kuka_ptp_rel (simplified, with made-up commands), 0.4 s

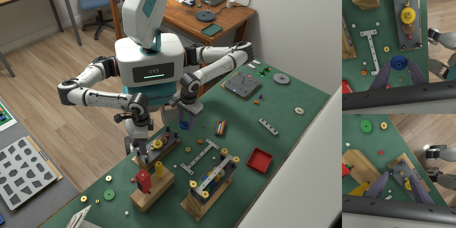R joints 112 26 -93 86 108 -98 -17, 482 -112 143, 1 0 -100, -98 21 -1, 64. L joints 124 29 -104 104 -61 86 13, 406 95 135, 1 -1 -100, -84 -54 0, 49. Torso joints 222. Base. Camera 1072 -152 1029, -63 17 -76, 24 97 2

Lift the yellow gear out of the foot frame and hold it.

R: PTP_REL {A1 -3.34, A2 -5.67, A3 3.56, A4 5.53, A5 -1.44, A6 1.21, A7 -23.05}
L: PTP_REL {A1 -0.91, A2 12.61, A3 -5.51, A4 12.03, A5 -6.11, A6 -3.74, A7 -1.65}
L: GRIP(39.9)
